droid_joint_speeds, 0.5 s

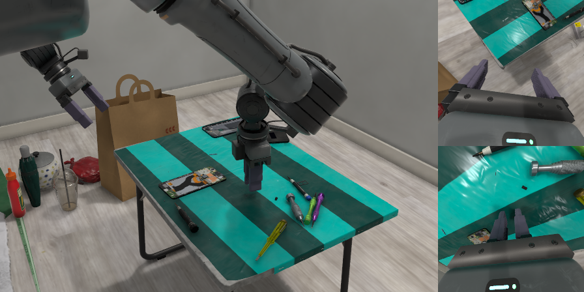R joints 38 32 -63 82 -72 -42 -23, 449 -186 35, 7 1 -100, -59 -81 -5, 20. L joints 38 76 -84 112 -20 2 -136, 366 260 117, 27 -58 -77, -90 -43 0, 94. Torso joints 159. Base. Camera -360 -697 637, 70 53 -47, 60 -80 0

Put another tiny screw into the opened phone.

[0.01, -0.05, 0.00, -0.09, -0.05, -0.01, 0.09, 0.79, 0.00, 0.00, 0.00, 0.00, 0.00, 0.00, 0.00, 0.00, 0.000, 0.000, 0.000, 0.000]
